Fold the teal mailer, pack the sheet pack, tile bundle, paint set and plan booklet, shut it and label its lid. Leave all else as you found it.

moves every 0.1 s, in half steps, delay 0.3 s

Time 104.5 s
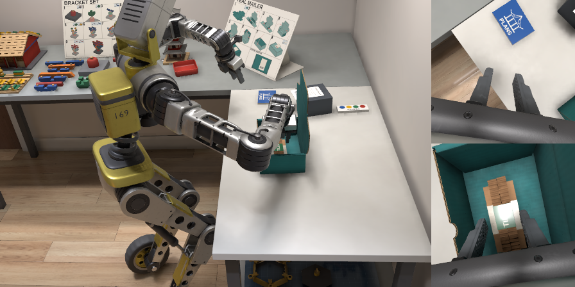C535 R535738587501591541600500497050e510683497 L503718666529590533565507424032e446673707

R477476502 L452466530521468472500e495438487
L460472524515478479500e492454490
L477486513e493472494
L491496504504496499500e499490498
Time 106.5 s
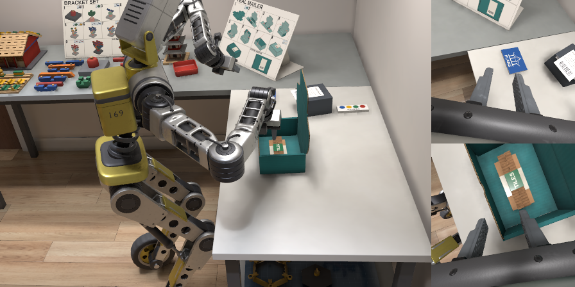C535 R522723568509591540598500478050e490677479 L502706662545564562582498443032e466651696

R499500498500502500500 L502500499 B500500428
B500500425
B500500422
B500500419
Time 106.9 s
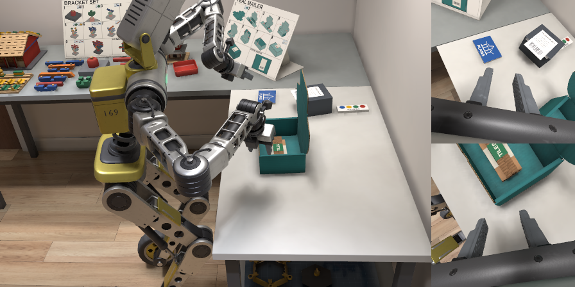C535 R516723549516591537592500460050e468677468 L514706645556564553570498429032e485651685

B500500417
B500500416
B500500415
B500500413
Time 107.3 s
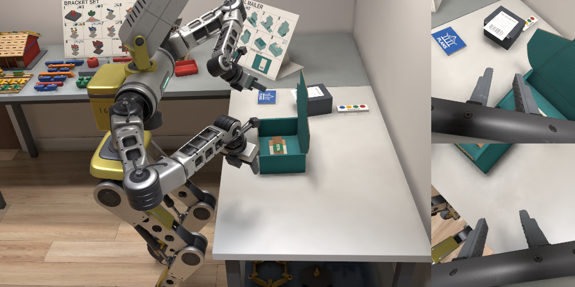C535 R504723527525591532579500439050e439677459 L525706621566564539552498414032e506651667

B500500413
L500500500498502501500 B500500413
B500500414
B500500415
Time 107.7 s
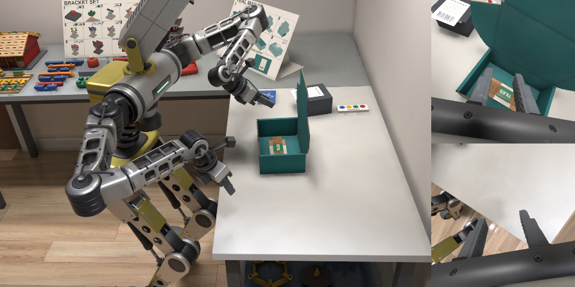C535 R486723507532591525562500421050e406677458 L530706593574564521528498404032e523651642

B500500416
B500500418
B500500420
B500500423
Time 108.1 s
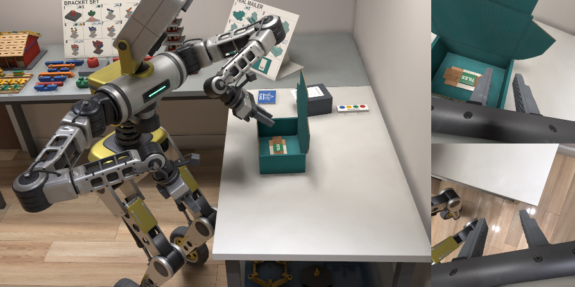C535 R463723492537591516539500408050e373677465 L527706564576565500502497400032e533651614

B500500426
B500500430
B500500434
B500500438
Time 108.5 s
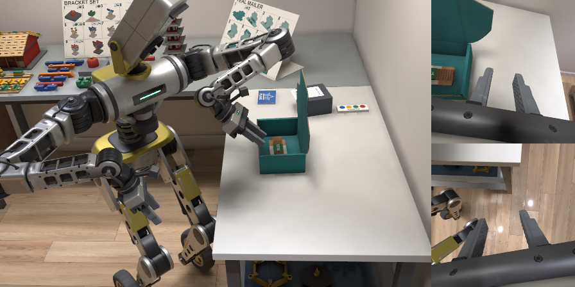C535 R439723484540591507516500401050e345677480 L518706539574564482478497402032e536651586

B500500442
B500500447
L501500502 B500500452
R502500499 B500500458
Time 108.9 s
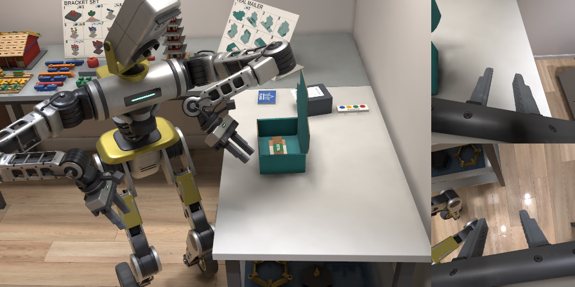C535 R418723482541591499497500400050e325677496 L506706520569564467459497409032e533651562

B500500464
B500500469
B500500475
B500500481
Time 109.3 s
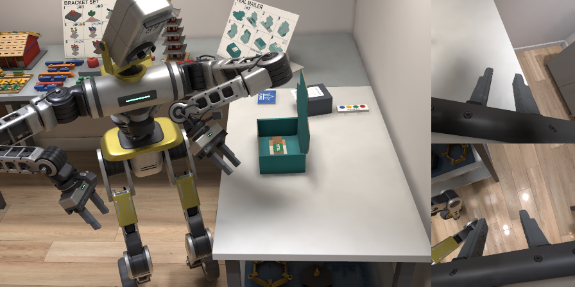C535 R402723483540591493482500402050e312677511 L495706508564564458446497416032e528651546

R502500499500498500500 L501500502500498500500 B500500488
B500500494
B496500501
B486500511
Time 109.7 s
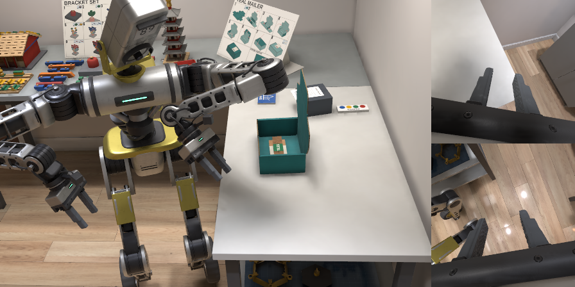C535 R394723485539591490474500403050e307677519 L489706502560564453440497420032e525651537

B471499523
R501498504 L501498504 B458499534
B448498542
B441498548
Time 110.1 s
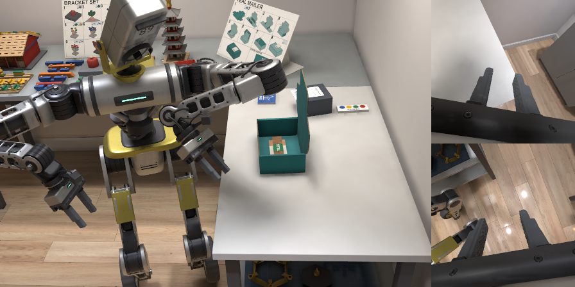C535 R394723486539591490475500403050e307678521 L489706504561565454441498419032e524651540

B438497550
B439497549
L500500500 B444497545
B452498539
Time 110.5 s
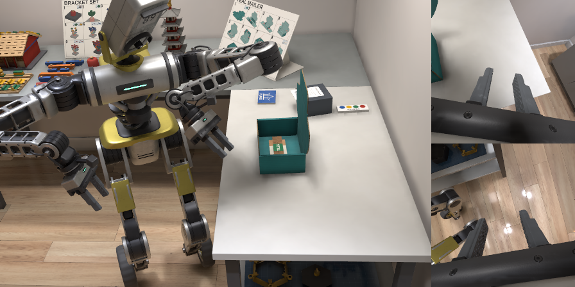C535 R401723505540591495487500401050e310678528 L493706533566565461451497413032e524651573

B463499531
B476500520
B491500509
R499502498 L500502496 B508500508
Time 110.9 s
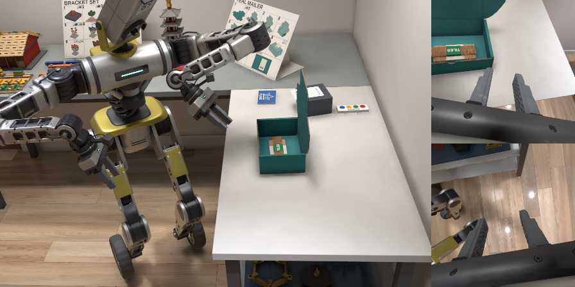C535 R406723527541591500500500400050e312678537 L493706568570564470463497407032e518651611

B525500517
B540501529
R503502497 L502502499 B550502538
B554502542
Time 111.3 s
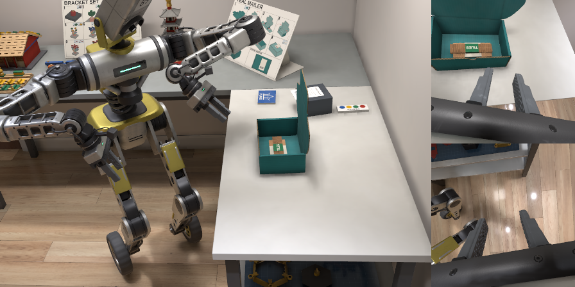C535 R408723532541591502505500400050e314678538 L493706576572564473467497406032e517651620

B553502542
R501500502 B546502536
B534501527
B517500514
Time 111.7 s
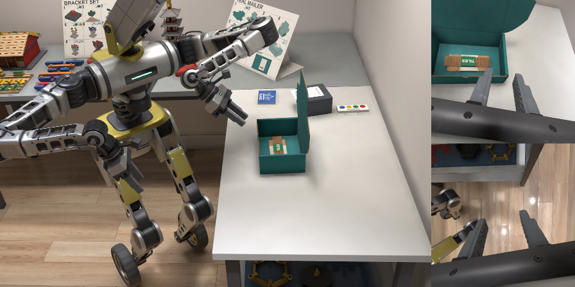C535 R429723516540591506515500401050e335678514 L509706569574564481477497403032e528651616

R496498501
hold
hold
hold
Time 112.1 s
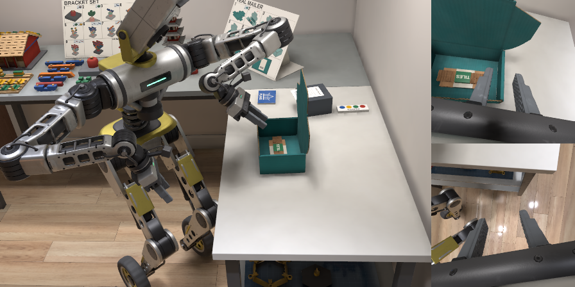C535 R448723506539591510523500403050e354678495 L523706565575565487485498401032e538651613

hold
R497498497500498500500 L503496503
R479492485500492500500 L517474517501500502500e499464541
R460482469499484503500 L535448534500500504503e493430586
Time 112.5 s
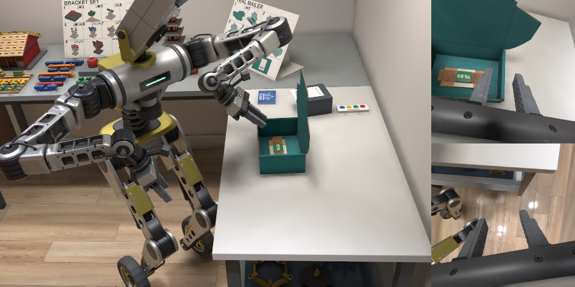C535 R447723507540591509523500403050e353678496 L522706566575564487485497401032e537651614

R439472453499470503500 L549428548500498506500e491430624
R426468443499456503500 L558422555502498510500e495470640
R418468438499448503500 L561426556503498512500e499508636
R418466438500444500500 L564430554501498513506e498530621
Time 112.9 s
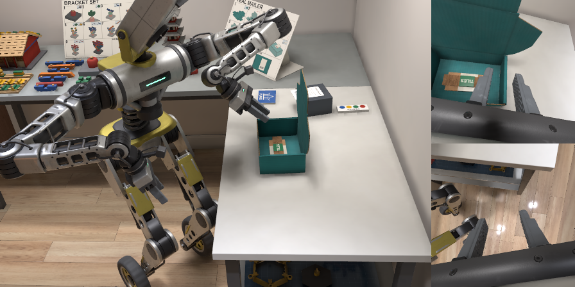C535 R443721503538592512529500404050e350677498 L526701569574565487485497401035e537644623

R418466438502444499500 L571438556503498512500
R421466441502450499500 L576446558503498514504
R436474452499466498500 L585458559502498516500
R455482466499480498500 L592470560503496518504
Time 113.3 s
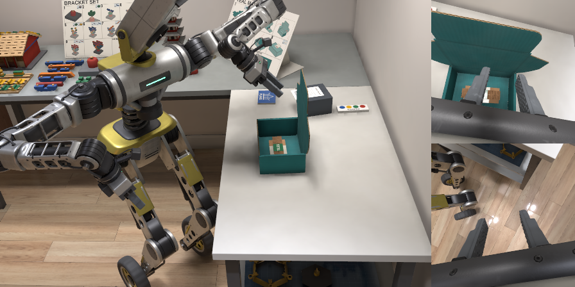C535 R426714490531592524560500420050e342674502 L539685581569572488486497401041e536643651

R478492483500490500500 L600490564504496520500
R493498494 L602508563504498520504
L599526560505498519500
L590538555505496517504
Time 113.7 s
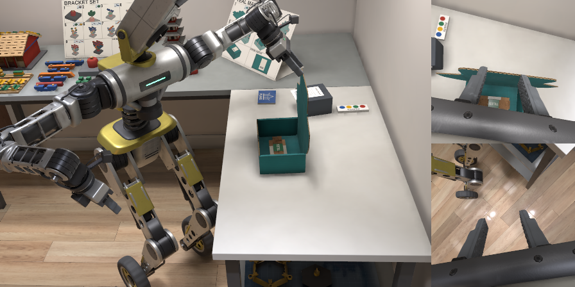C535 R412708480525591532579499439050e341674503 L556675594559580490489496401049e534654667

L588554554505496517500
L587564556503496518504
L581572559503498518500
L574576557504498516503
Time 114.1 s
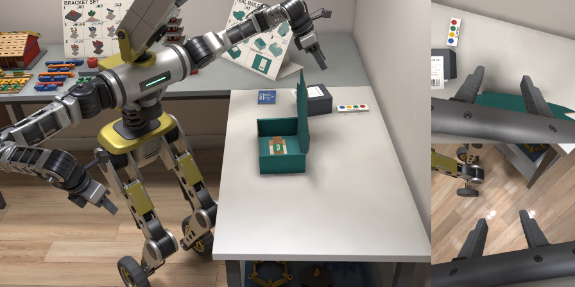C535 R411708479525591533580500440050e341674503 L577680607546588493491497400057e533662673

L567580555505498513500
L561582556503498514500e500500496
L555582558503498512500
L549580558502498510504
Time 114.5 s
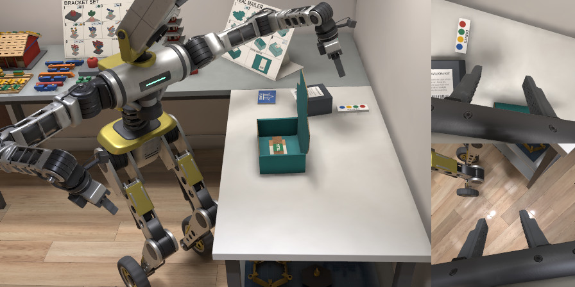C535 R411708479525591533580500440050e341674503 L594695619534594496493498400064e533667674

L542588563504498509500
L540590568503498507500
L532588571
L524582568
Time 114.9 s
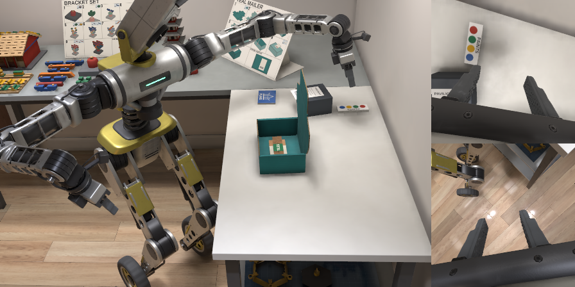C535 R411708479525591533580500440050e341674503 L606712632524597498495499400068e533668673

L515570554
L508552536
L502528516
hold
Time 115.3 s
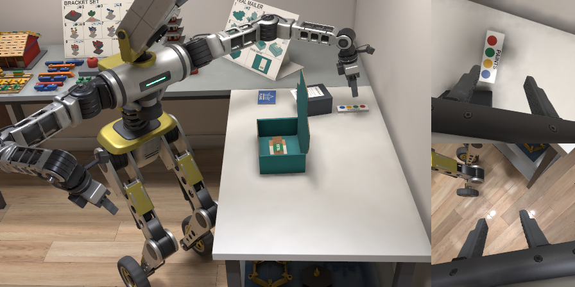C535 R411708479525591533580500440050e341674503 L613731647521598499496500400068e534670672

hold
hold
L502526499
Re500498500 L504552499e509514484
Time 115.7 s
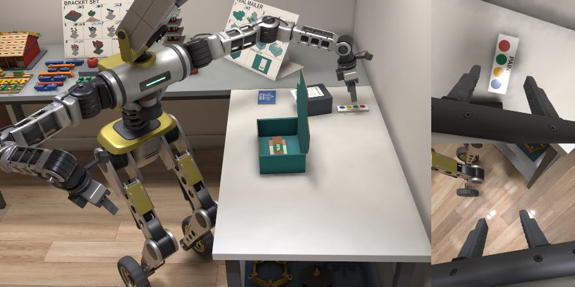C535 R411708479525591533580500440050e341674503 L614738652521598499496500400068e534672673

L506562498
L506556498
L504540499
L503526501
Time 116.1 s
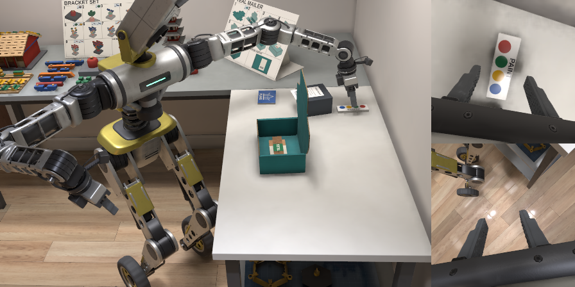C535 R411708479524591533580500440050e341674503 L614745651521598499496500400068e535673671

hold
hold
hold
L500500500500500500468
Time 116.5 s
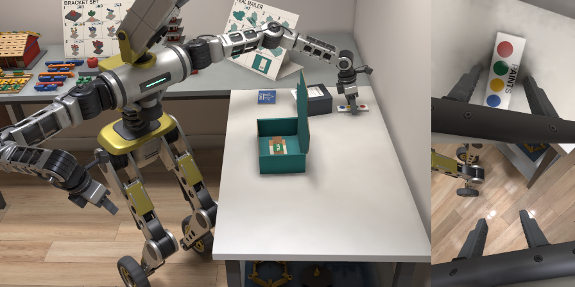C535 R411708479525591533580500440050e341674503 L615753651521598499496500400068e537675667

hold
hold
hold
L500494500
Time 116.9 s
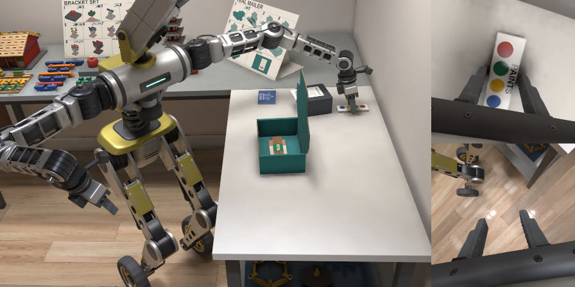C535 R411708479525591533580500440050e341674503 L615753651521598499496500400039e537675667

L500484500500500500496
L500464500
L500440500
L500442500
L498470501
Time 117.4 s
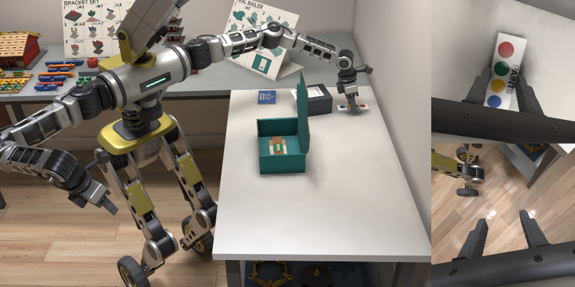C535 R411708479524591533580500440050e341674503 L615751651521598499496500400039e537675667

hold
hold
hold
L491470478
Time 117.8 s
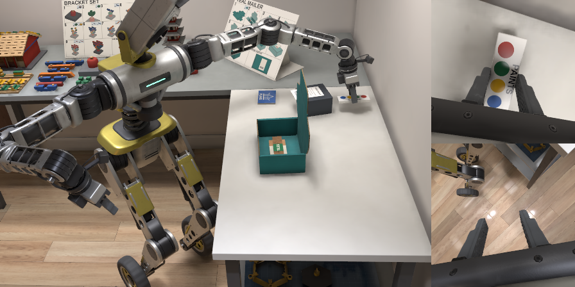C535 R411708479525591533580500440050e341674503 L615741651521598499496500400039e535673671

L481440456
L473418442
L469414437
L465408432501502502500
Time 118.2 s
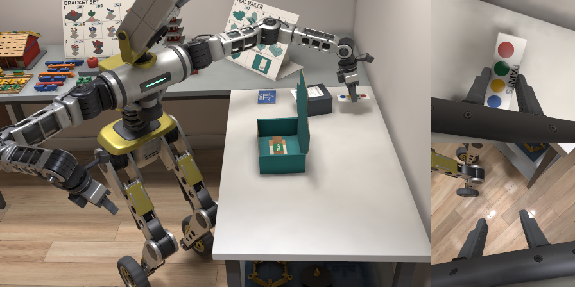C535 R411708479524591533580500440050e341674503 L614738648521598499496500400039e535673671

L462404431501506502500
L461408434501508502500
L461416438498508501500
L456414436498508501500
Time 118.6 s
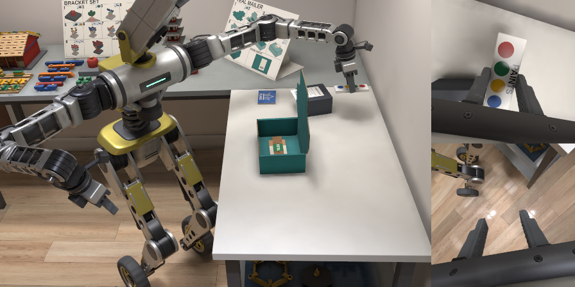C535 R411708479524591533580500440050e341674503 L607719635521598499495500400039e534671673

L448408432501510502500e509466475
L445412436501510502500e508464476
L444422440501510502500e507466474
L439426442501512502500e502466478
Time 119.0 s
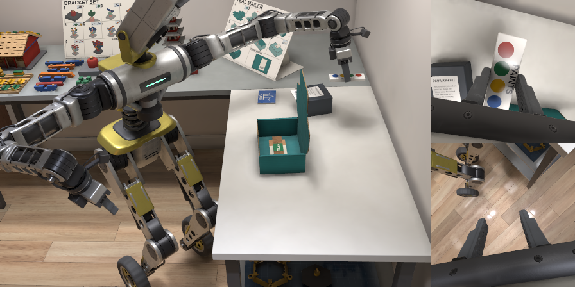C535 R411708479524591533580500440050e341674503 L598699621521598497489500401039e535667670

L429424440500516500500
L417428442500518500500
L410438445499518503500
L404450447499520503500
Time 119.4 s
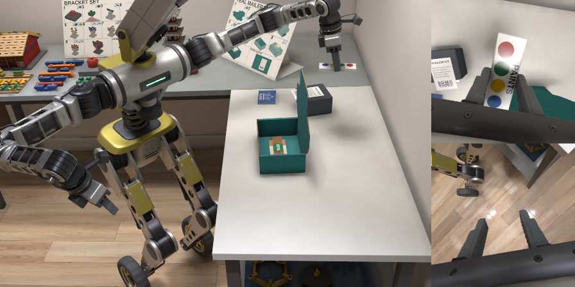C535 R411708479524591533580500440050e341673503 L585682608520598496480500402039e537659664

L399464451501522502500
L394482454500524500500e497480488
L393500456498524501500e497484493
L393522456499524503500e500490489
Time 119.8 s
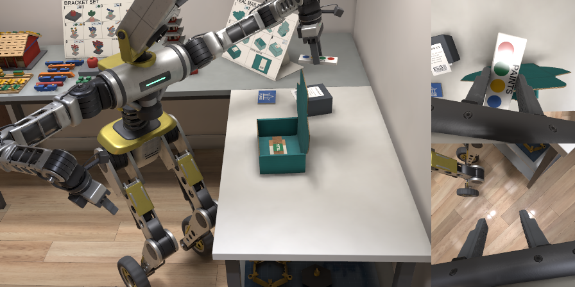C535 R411708479524591533580500440050e341673503 L566670596519598494467500406039e537653660

L395542457499524503500e503496486
L403564454500524500500e506502483
L413580454498524501500e508504476
L430588452499520503500e510506470
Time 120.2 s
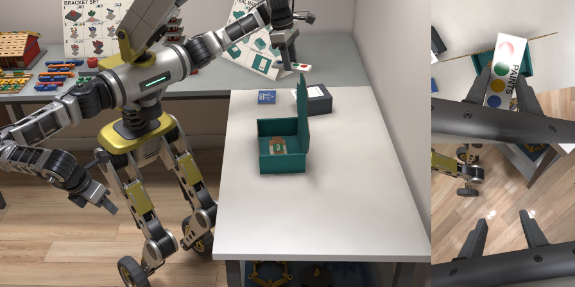C535 R411708479524591533580500440050e341673503 L543671587518598491451501413039e537649657

L444592451499516503500
L453602445498514501500
L458604443498512501500
L470584456
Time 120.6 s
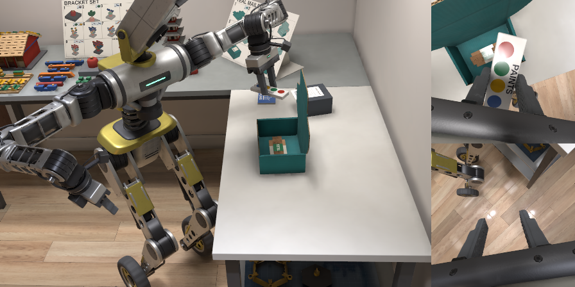C535 R411708479525591533580500440050e341673503 L526688577517598488438501422039e538649652

L482554471
L494526485
hold
hold
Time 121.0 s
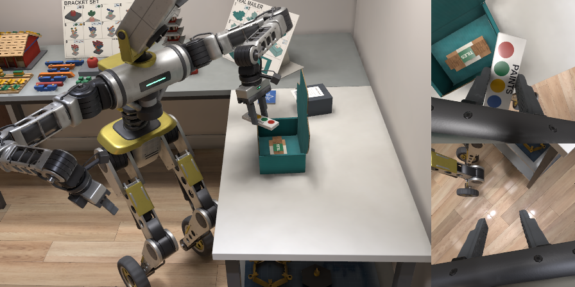C535 R411708479524591533580500440050e341673503 L518707567516598486433500426039e541652640

L500500500
hold
B499500505
B499500513
B500500523
R502500499 L501500502 B500500533
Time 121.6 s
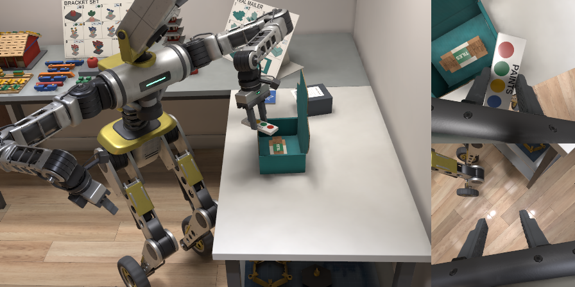C535 R411708479525591533580500440050e341673503 L518709566515598486433500426039e541653638

B500500542
B500500550
R503500501 B500500557
B500500564
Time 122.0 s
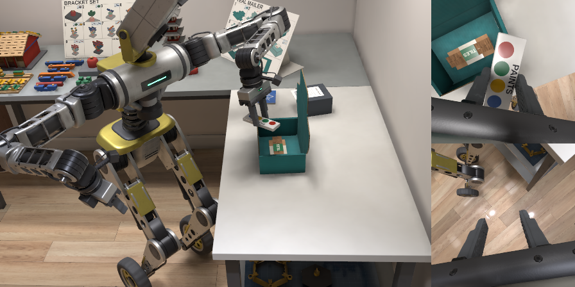C535 R419708479522591534584500445050e348673499 L520709572516598487437500422039e539653646

R501500502500498500500 L501500502 B500500570
R500500500 B500500574
B500500578
B500500581
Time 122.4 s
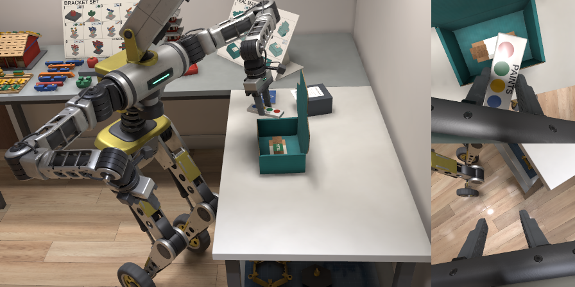C535 R441708481516591537592500460050e367673488 L525709590518598490451500413039e531653666

B500500583
B500500582
B500500581
B500500580
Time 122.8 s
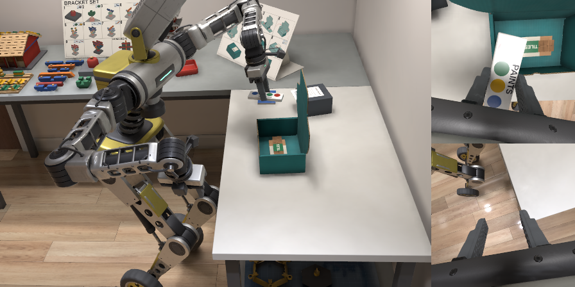C535 R470708490507591540599500483050e397673480 L527709615520598494473500404039e515653690

B500500577
B500500572
B500500566
B500500560
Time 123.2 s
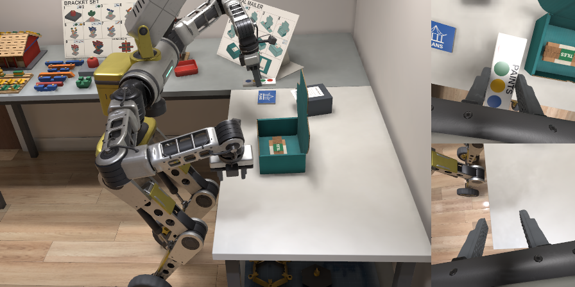C535 R497708505497591541600500507050e429673478 L522709640521598499497500400039e493653711

B500500553
B500500545
B500500537
R499500498 B500500528
